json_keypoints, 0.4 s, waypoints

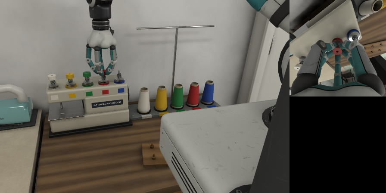R 679 254 230, 0 0 -100, -99 -14 0, 23, tips 0 -20 147, 19 -6 146, 11 15 148, -11 16 148, -20 -7 147. Base. Camera -156 340 524, 86 -26 -44, -28 -96 2
{"arm": {"points": [679.1, 254.0, 350.2, 700.0, 257.4, 230.1, 657.4, 251.4, 230.3], "thumb": [0.0, -20.0, 147.4], "index": [18.9, -6.1, 146.4], "middle": [11.3, 15.2, 148.0], "ring": [-11.5, 16.0, 147.8], "little": [-20.2, -6.8, 146.9]}, "base": [0.0, 0.0, 0.000]}

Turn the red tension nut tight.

{"arm": {"points": [678.9, 254.2, 349.1, 692.1, 250.2, 229.1, 664.9, 259.2, 229.2], "thumb": [0.0, -17.0, 144.9], "index": [14.4, -4.6, 144.8], "middle": [6.8, 9.3, 144.6], "ring": [-7.6, 10.3, 144.3], "little": [-14.7, -5.3, 144.4]}, "base": [0.1, 0.0, 0.000]}
